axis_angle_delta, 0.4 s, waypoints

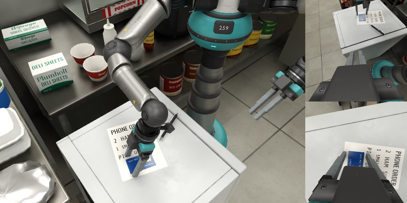R 501 -266 881, 16 -30 -94, -88 -47 1, 64. L 357 99 1003, 37 -61 -70, -86 -51 -1, 14. Camera 885 -153 1616, -66 -8 -75, -11 99 0

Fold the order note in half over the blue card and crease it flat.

right position: -0.2 0.4 2.5; rotation: 0.89 0.46 -0.01 6.0; gripper: 6.0
left position: 0.0 0.0 0.0
